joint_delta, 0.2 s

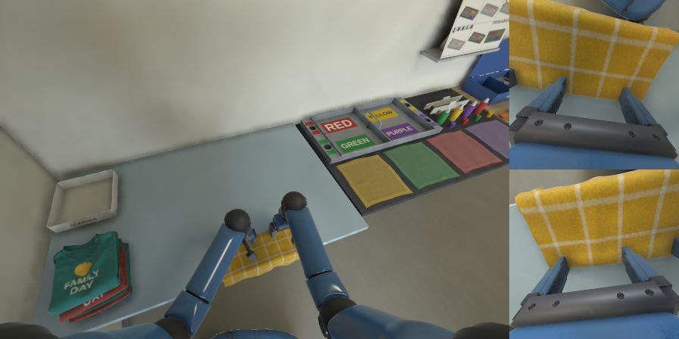R joints -13 11 83 1 -89 -7, 512 -115 35, 9 3 -100, -35 94 0, 93. L joints -25 5 91 -4 -92 45, 449 57 35, 8 3 -100, -34 94 0, 94. Torso joints 737. Base. Head 0 50. Camera 107 0 879, 64 0 -76, 0 -100 0

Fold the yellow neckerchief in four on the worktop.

R499514479501506501500 L508510486500504492500 B500500500 E500500
